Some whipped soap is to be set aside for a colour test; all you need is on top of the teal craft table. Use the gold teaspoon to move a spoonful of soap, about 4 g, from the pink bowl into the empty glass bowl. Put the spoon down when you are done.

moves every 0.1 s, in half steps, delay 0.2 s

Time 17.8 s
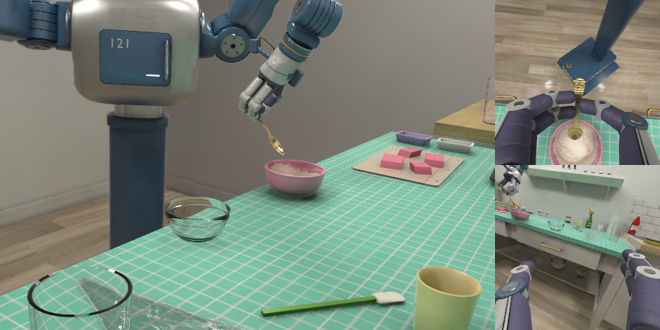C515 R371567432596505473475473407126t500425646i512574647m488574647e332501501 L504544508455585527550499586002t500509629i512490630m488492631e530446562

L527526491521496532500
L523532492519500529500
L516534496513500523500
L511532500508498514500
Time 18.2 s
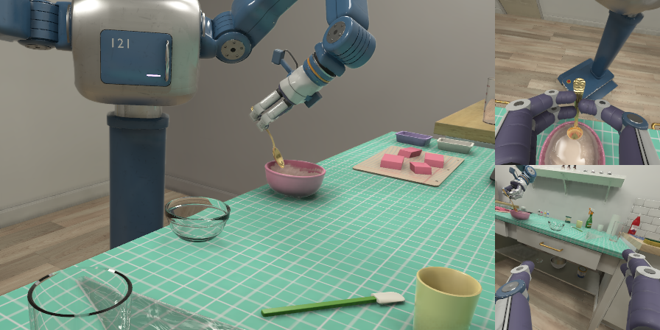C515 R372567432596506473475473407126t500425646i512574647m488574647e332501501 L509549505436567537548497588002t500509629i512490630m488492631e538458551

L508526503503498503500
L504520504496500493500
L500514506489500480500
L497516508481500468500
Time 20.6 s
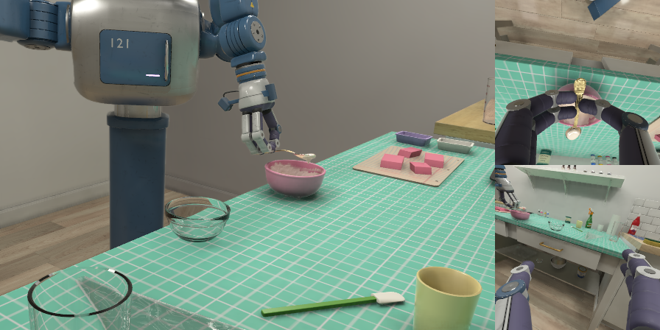C515 R372567432596505473475473407126t500425646i512574647m488574647e332501501 L513562503529594481547503588002t500510630i512491629m488492630e480435555

hold
hold
hold
hold
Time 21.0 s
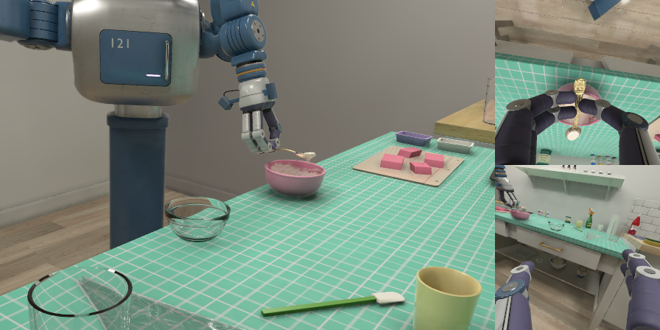C515 R372567432596505473475473407126t500425646i512574647m488574647e332501501 L513561503529594481547503588002t500510630i512491629m488492630e481435556

Lt500494496m500505497
hold
hold
hold
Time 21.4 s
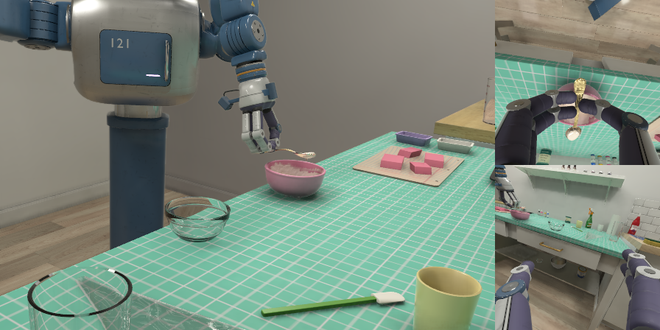C515 R372567432596505473475473407126t500425646i512574647m488574647e332501501 L513561503529594481547503588002t500510630i512491629m488492630e481435556

hold
hold
hold
hold
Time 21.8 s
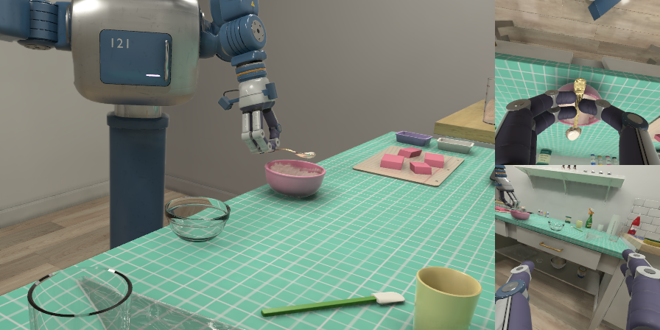C515 R372567432596505473475473407126t500425646i512574647m488574647e332501501 L513561503529594481547503588002t500510630i512491629m488492630e481435556

hold
hold
hold
L498492507507504504500
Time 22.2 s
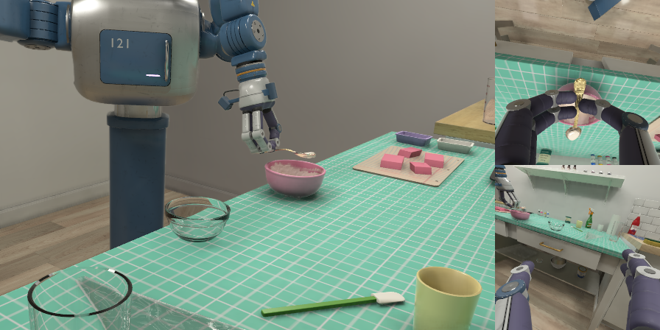C515 R372567432596505473475473407126t500425646i512574647m488574647e332501501 L513561503529594481547503588002t500510630i512491629m488492630e481435556

L495484510517506512500
L494474514526510522500
L495468518532512528500
L495464521537514531500
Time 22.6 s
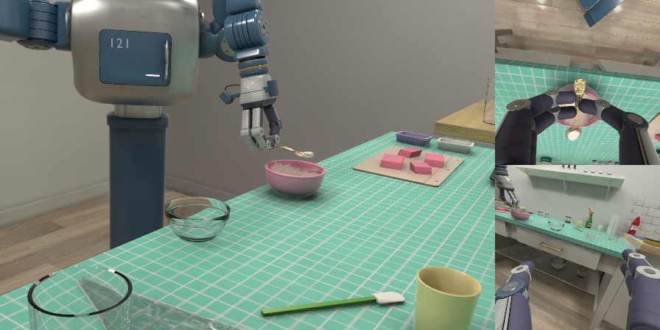C515 R371567432596505473475473407126t500425646i512574647m488574647e332501501 L512559505520598491551498586002t500510630i512491629m488492630e491434559

L494464520538514533500
L492466518537514531500
L494468520536514530500
L495466521537514528500
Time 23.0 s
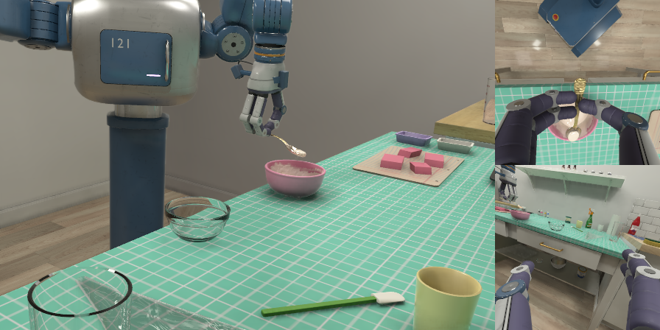C515 R372567432596505473475473407126t500425646i512574647m488574647e332501501 L510552509497599516561489578002t500510630i512491629m488492630e509436562

L494468520534512528500
L494476517529510522500
L498482513522508518500
L506494503522502518500
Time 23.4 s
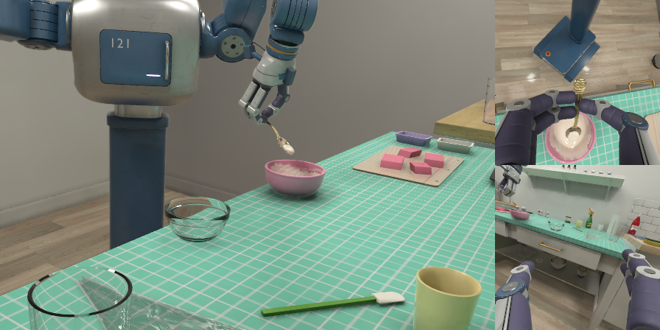C515 R372567432596506473475473407126t500425646i512574647m488574647e332501501 L508545512480589540571485569002t500510630i512491629m488492630e515440556

L513506493525500524500
L519520488529500528500
L519528485529500528500
L516534488525500524500
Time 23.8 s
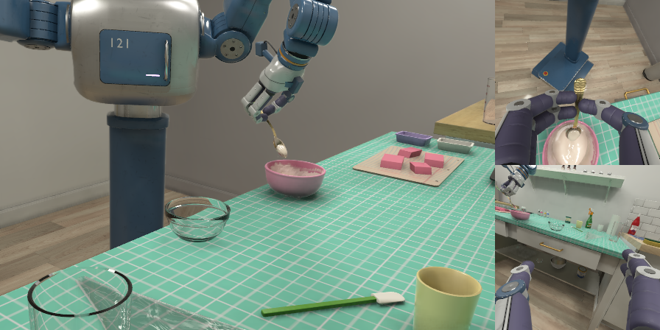C515 R372567432596505473475473407126t500425646i512574647m488574647e332501501 L509546511467576556575485565002t500510630i512491630m488492630e521449545

L514534492519500518500
L510532496512500510500
L506526500
L501520501493498493500
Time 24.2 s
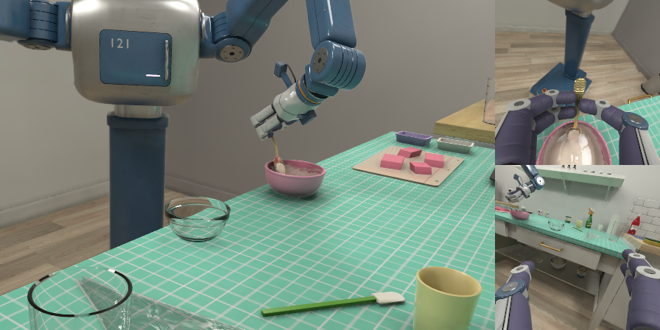C515 R372567432596506473475473407126t500425646i512574647m488574647e332501501 L512553508457561566577486562002t500510630i512491630m488492630e524462533

L498518504484498485500
L497518508473500474500
L498522510464500465500i500503499m500504499
L501526504462500462500t500497498i500501500m500501500
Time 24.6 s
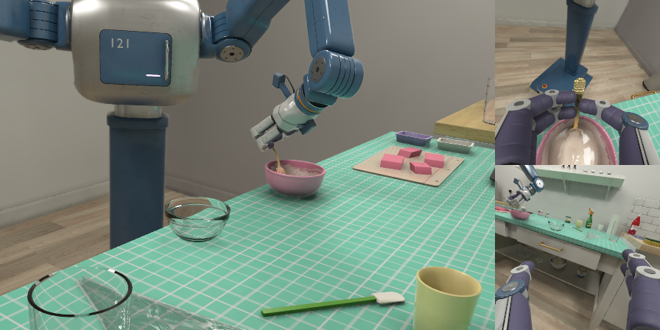C515 R372567432596505473475473407126t500425646i512574647m488574647e332501501 L512558508463572559575485564002t500510629i512490630m488492630e523459536

L507526499466500466500
L513520491471500472500
L519512485478500479500
L519506488478500479500
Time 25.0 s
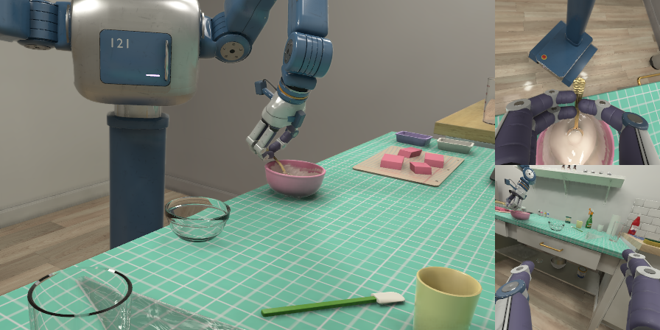C515 R372567432596505473475473407126t500425646i512574647m488574647e332501501 L514564507484591539572484568002t500510629i512490631m488492631e519450543

L513504496475500474500i500503499m500502499
L506500500471500472500
L501496504470500471500t500496497i500503498m500503498
L498494507467500468500
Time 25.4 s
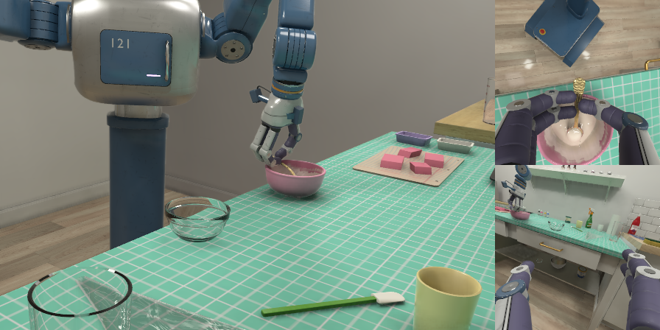C515 R372567432596505473475473407126t500425646i512574647m488574647e332501501 L517566504500597522569484571002t500510629i512490631m488492631e515445547

L495494510467500468500
L492496512467500468500t500495497i500505498m500504498
L491494514470500471500
L491490511478500479500
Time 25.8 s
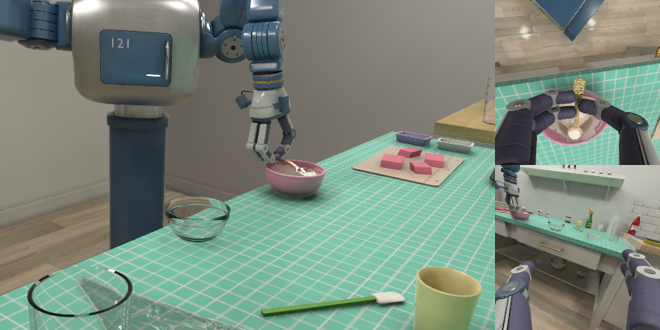C515 R372567432596506473475473407126t500425646i512574647m488574647e332501501 L516565504524597499565485574002t500509629i512490630m488492631e496438551

L493486510485500487500
L497486508490500493500
L498486507494500497500
L496490504
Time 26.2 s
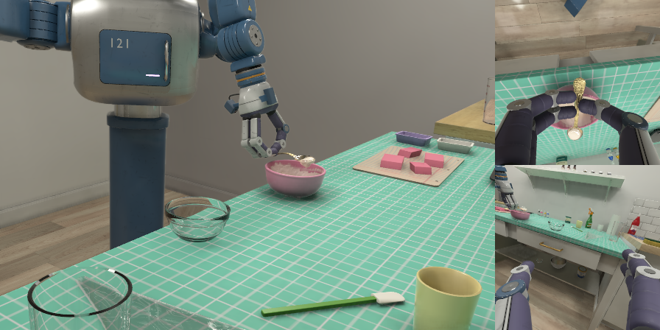C515 R372567432596505473475473407126t500425646i512574647m488574647e332501501 L515563506535593487563487576002t500510629i512490631m488492631e476437553

hold
hold
L497498503
hold
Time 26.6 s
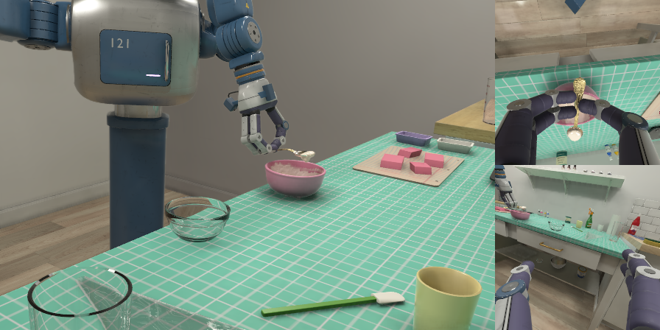C515 R372567432596505473475473407126t500425646i512574647m488574647e332501501 L515562506535593486563487576002t500510629i512490631m488492631e475437554

hold
hold
hold
L494496503
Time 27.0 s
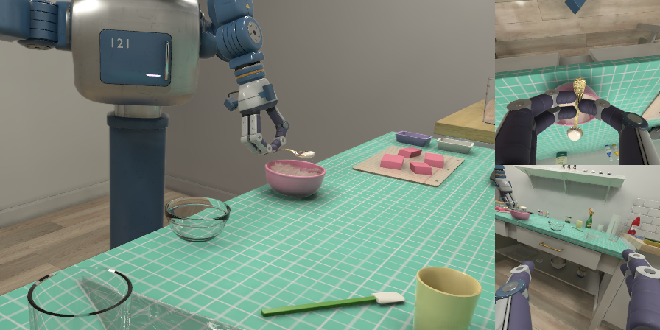C515 R372567432596505473475473407126t500425646i512574647m488574647e332501501 L515562506535593486563487576002t500510629i512490631m488492631e475437554

hold
hold
hold
Li500505496m500505497
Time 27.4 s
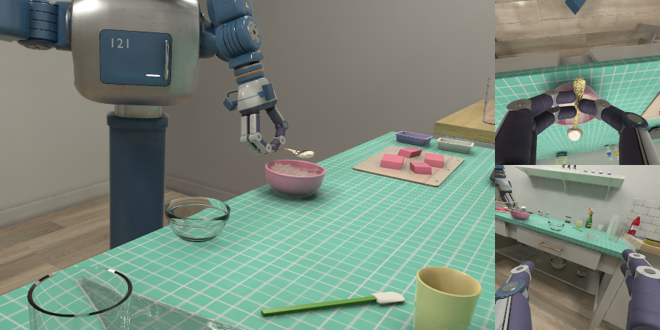C515 R372567432596505473475473407126t500425646i512574647m488574647e332501501 L515562506535593486563487576002t500510629i512490631m488492631e474437554

hold
L497498500500502500500
L495498494501506501500
L491498487500514503500t500498499i500503499m500502499
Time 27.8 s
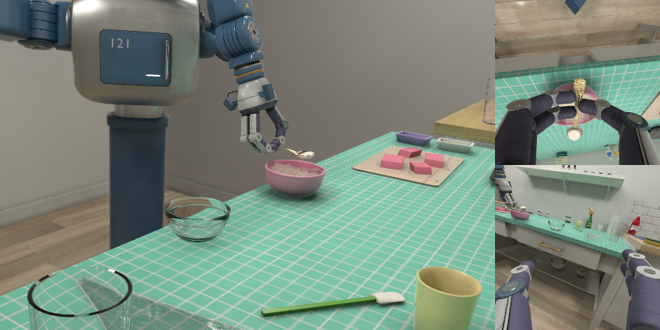C515 R372567432596505473475473407126t500425646i512574647m488574647e332501501 L515562506535593486564487576002t500510629i512490630m488492631e474437554

L488496478500520503500
L486496467500528503500
L480496458500536503500
L479496451500540506500
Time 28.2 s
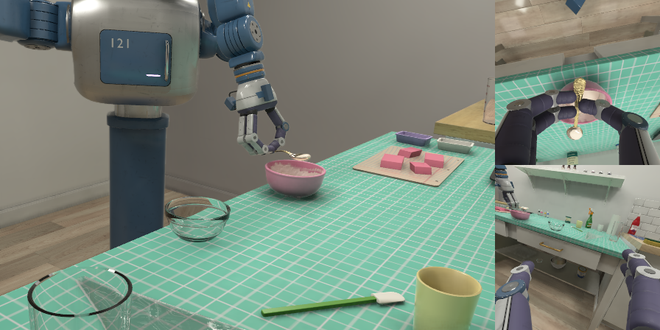C515 R372567432596505473475473407126t500425646i512574647m488574647e332501501 L513562501531593482574488566002t500510629i512491630m488492631e476437553

L478496450501542507500t500497498i500503498m500503498
L478496450500544506500
L479496451500544506500t500496497i500504497m500504498
L478496450500544506500t500497498i500503498m500503498
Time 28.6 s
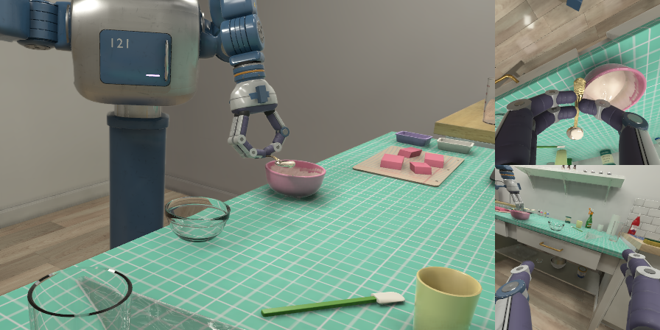C515 R372567432596506473475473407126t500425646i512574647m488574647e332501501 L509561489521595475591491541002t500510629i512491630m488492631e481438551

L478496450500542506500
L478496447500544506500
L479496448500546506500
L479496448500546506500
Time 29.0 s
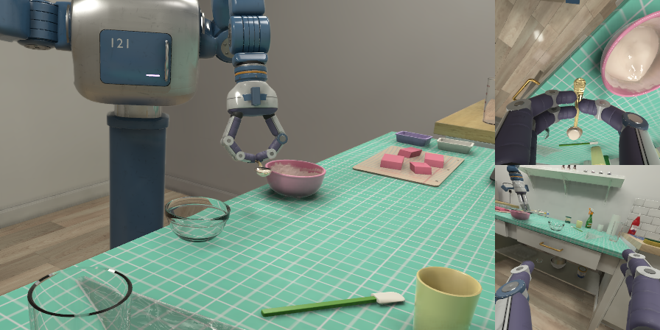C515 R372567432596505473475473407126t500425646i512574647m488574647e332501501 L504561477508595471599495511002t500510629i512491630m488492631e488440547

L481496450500544506500
L481498450500542506500
L481496447498544507500
L482496451498542507500
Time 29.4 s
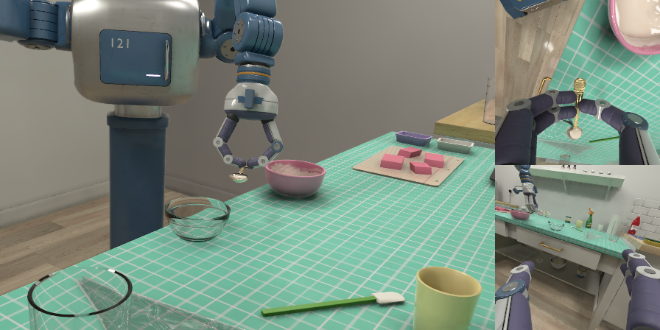C515 R372567432596505473475473407126t500425646i512574647m488574647e332501501 L500561466495596471598499479002t500510629i512491630m488492631e493444541

L483496456500538506500
L486498464498532504500
L490498474500524503500
L492498486500516503500
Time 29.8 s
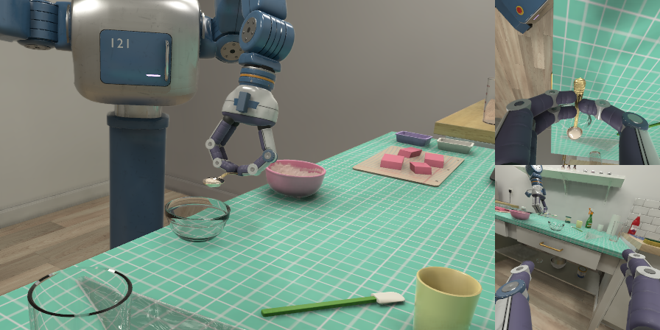C515 R372567432596506473475473407126t500425646i512574647m488574647e332501501 L497561455483595475588503453002t500510629i512491630m488492631e496449534

L495496494499508501500
L497496500
hold
hold
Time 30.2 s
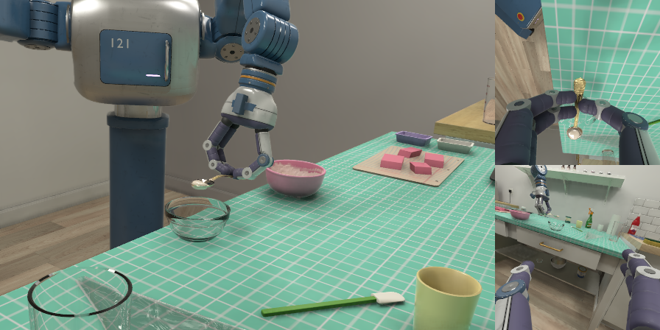C515 R372567432596505473475473407126t500425646i512574647m488574647e332501501 L496560453480595476584504446002t500510629i512491630m488492631e496451532

Lt500498499m500502499
hold
L500498503
hold
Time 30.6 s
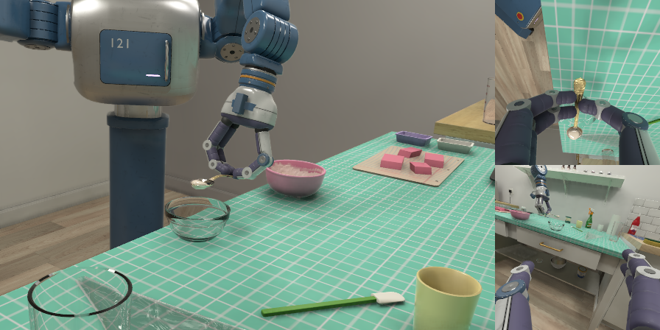C515 R372567432596505473475473407126t500425646i512574647m488574647e332501501 L496560453480595476584504446002t500510629i512491630m488492631e496451532

hold
hold
hold
hold
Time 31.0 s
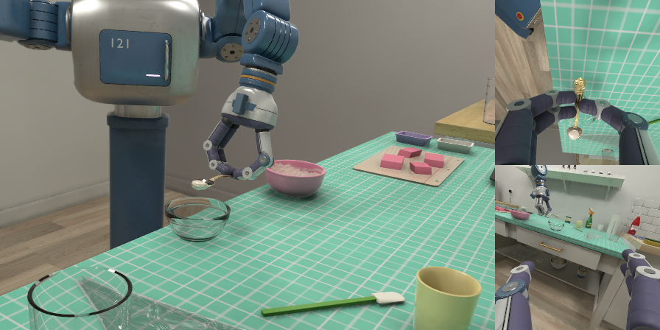C515 R372567432596505473475473407126t500425646i512574647m488574647e332501501 L496561453480595476584504446002t500510629i512491630m488492631e496451532

hold
hold
hold
L497498506505496506500
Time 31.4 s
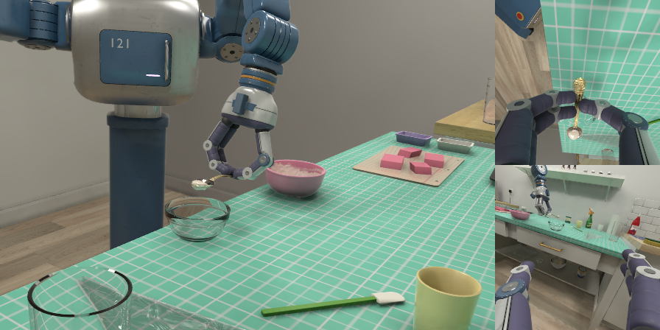C515 R372567432596505473475473407126t500425646i512574647m488574647e332501501 L496561453480595476584504446002t500510629i512491630m488492631e496451532

L496498507512492513500
L491498508525484524500
L485500511536478535500
L483500511541472541500
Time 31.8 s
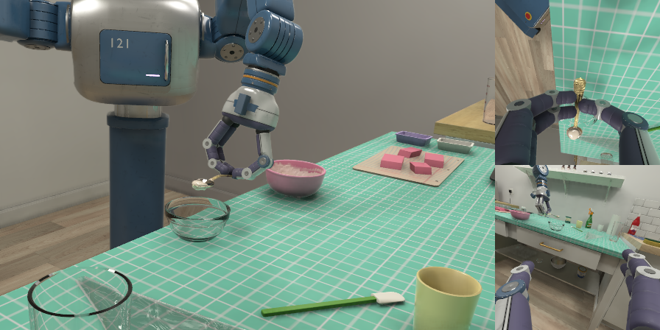C515 R372567432596505473475473407126t500425646i512574647m488574647e332501501 L494560453473595484586517452002t500510629i512491630m488492631e499453530

L481502512542470545500
L484502512539472548500
L485502511536472554500
L488502508532472555500
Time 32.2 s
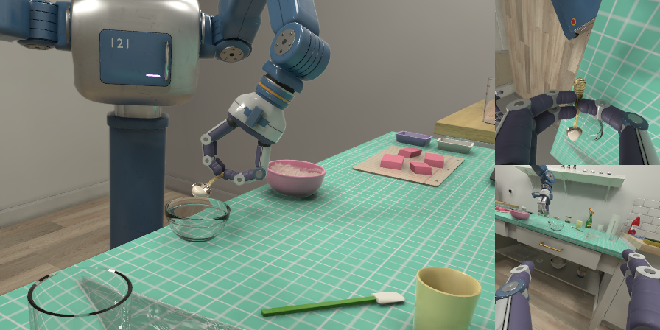C515 R372567432596505473475473407126t500425646i512574647m488574647e332501501 L490561456445583503582555481002t500510629i512491630m488492631e508464524

L490502507531472556500
L491496505526472558500
L490490507522472559500
L490482507516472561500
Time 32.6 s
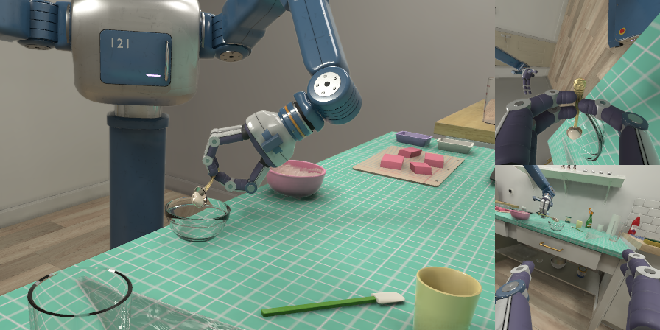C515 R372567432596506473475473407126t500425646i512574647m488574647e332501501 L487560456415553504553584512002t500510629i512491630m488492631e518478519

L493476507513472561500
L494472505511472558500
L494474505509476554500
L494480505506482541500
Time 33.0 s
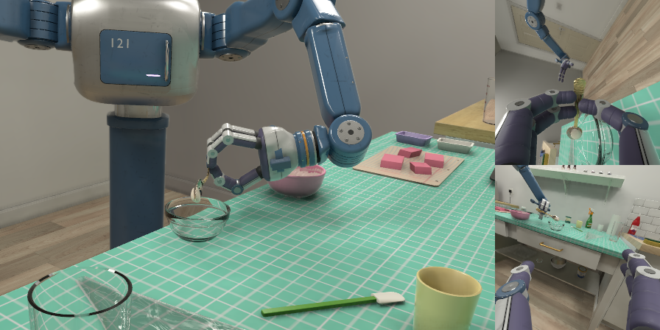C515 R372567432596505473475473407126t500425646i512574647m488574647e332501501 L485555456401512489509596528002t500510629i512491630m488492631e524487519

L494486505503488524500
L496482504501494510500
L498480504
L501504504
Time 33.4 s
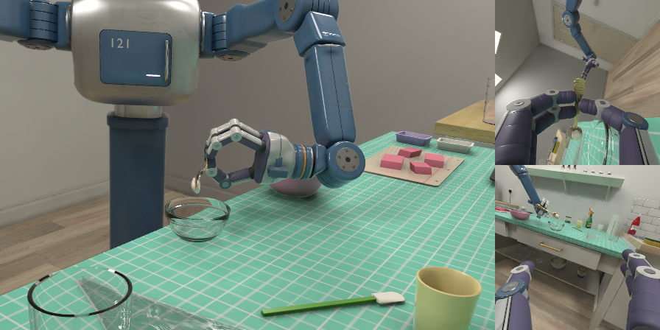C515 R372567432596505473475473407126t500425646i512574647m488574647e332501501 L484551456402492480486594531002t500510629i512491630m488492631e525490518

L501526504500500500500
L500506503
L500476503
L500490506
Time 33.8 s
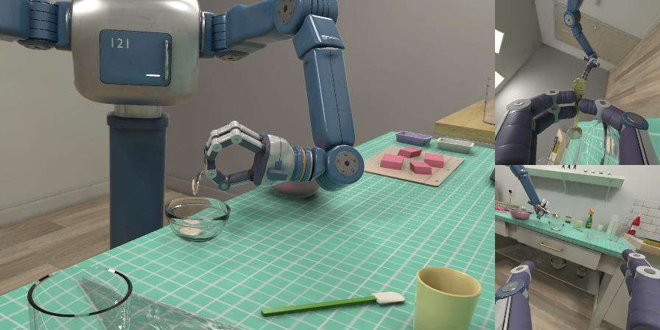C515 R372567432596506473475474407126t500425646i512574647m488574647e332501501 L484553456402491480485594531002t500510629i512491630m488492631e524492518

L498522507
L501516504
L501492501
L500484506
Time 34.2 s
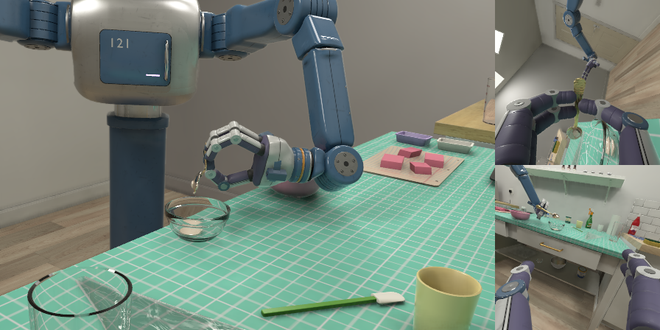C515 R372567432596505473475473407126t500425646i512574647m488574647e332501501 L484553456402491480485594531002t500510629i512491630m488492631e524492517

L498490507
hold
hold
hold
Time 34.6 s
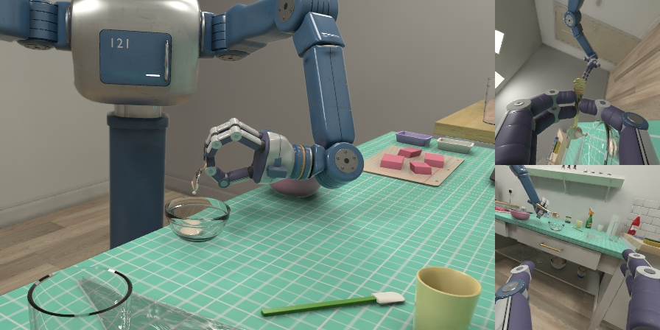C515 R372567432596505473475473407126t500425646i512574647m488574647e332501501 L484552456402491480485594531002t500510629i512491630m488492631e525491518

hold
hold
hold
hold
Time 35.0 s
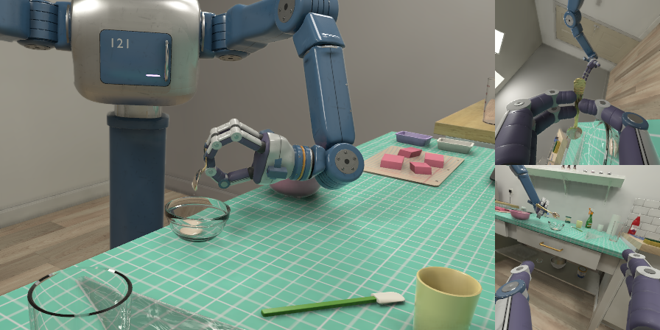C515 R372567432596505473475473407126t500425646i512574647m488574647e332501501 L484552456402491480485594531002t500510629i512491630m488492631e525491518

hold
hold
hold
hold
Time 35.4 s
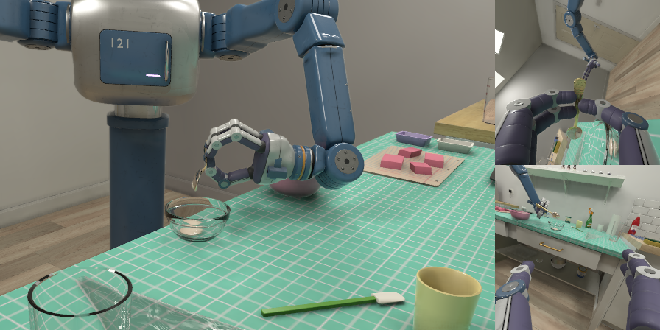C515 R372567432596505473475473407126t500425646i512574647m488574647e332501501 L484552456402491480485594531002t500510629i512491630m488492631e525491518

hold
L503502503499502493500
L503504503498506486500
L504510502497512473500
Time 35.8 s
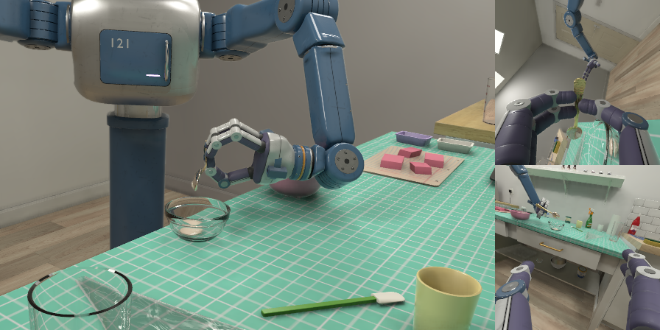C515 R372567432596505473475473407126t500425646i512574647m488574647e332501501 L484552456402493481487594530002t500510629i512491630m488492631e525491518

L506516503493516460500
L507518502492520450500
L507520502491522446500
L507518502488524443500
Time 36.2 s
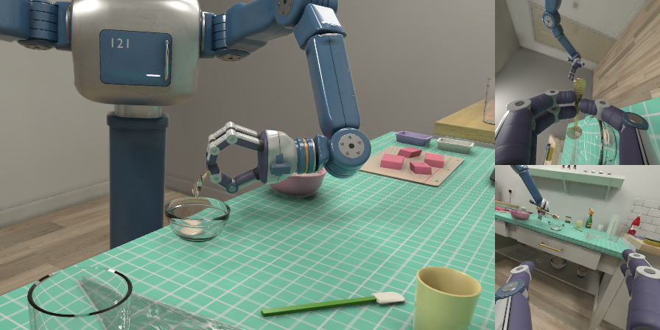C515 R372567432596505473475473407126t500425646i512574647m488574647e332501501 L485556456402518492516595526002t500510629i512491630m488492631e523486519

L508514503484524441500
L510504502479524443500
L510498502475526444500
L510494502472526447500
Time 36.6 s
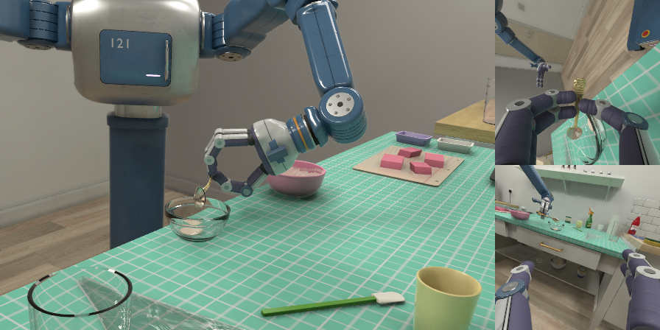C515 R372567432596505473475473407126t500425646i512574647m488574647e332501501 L487561456418557504557582509002t500510629i512491630m488492631e517477520

L510494502471526448500
L510492502469526452500
L513492499466526455500
L514492498463526458500
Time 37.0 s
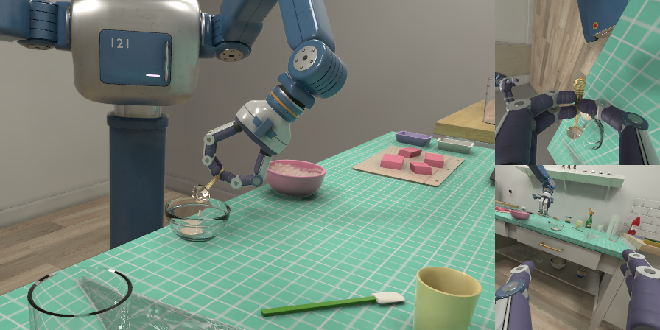C515 R372567432596505473475473407126t500425646i512574647m488574647e332501501 L490561455446584502582554480002t500510629i512491630m488492631e508464524

L516490499462526459500
L515488505466520463500
L514486515477508469500
L512484530495488480500
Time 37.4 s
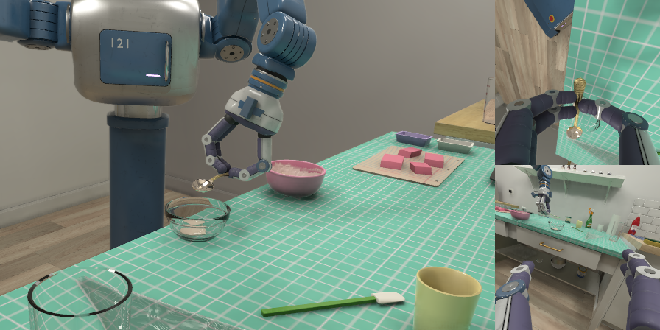C515 R372567432596505473475473407126t500425646i512574647m488574647e332501501 L494559454471595485587519455002t500510629i512491630m488492631e500453531

L510480546512470492500
L509478557523458501500
L509478563527450505500
L508476567531446507500
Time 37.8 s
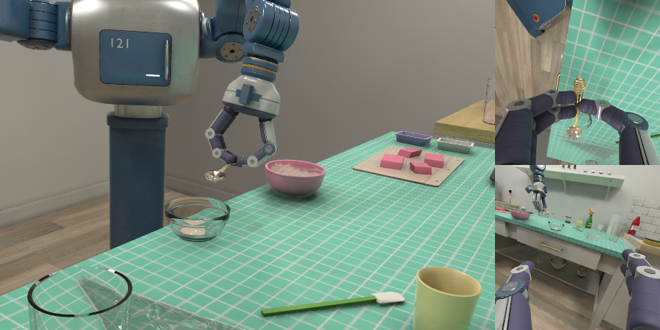C515 R372567432596505473475473407126t500425646i512574647m488574647e332501501 L497556462482597486595513472002t500510629i512491630m488492631e496447537

L509476568534444507500
L509476568535442508500
L509476568534444510500
L512474568532444508500
